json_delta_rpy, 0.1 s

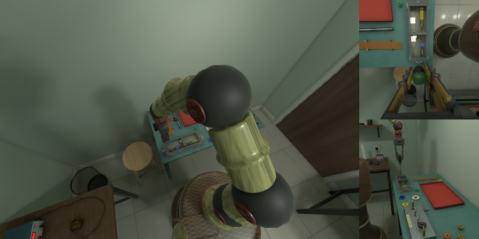R 435 219 971, -1 -1 -100, -97 -24 1, 31. Base. Camera 46 184 1741, 55 -8 -83, -15 -99 0

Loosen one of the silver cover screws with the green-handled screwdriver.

{"arm": {"position": {"x": -2.1, "y": 0.2, "z": 0.0}, "rotation": {"roll": 0.0, "pitch": 0.1, "yaw": -12.7}, "grip": 0.00}}
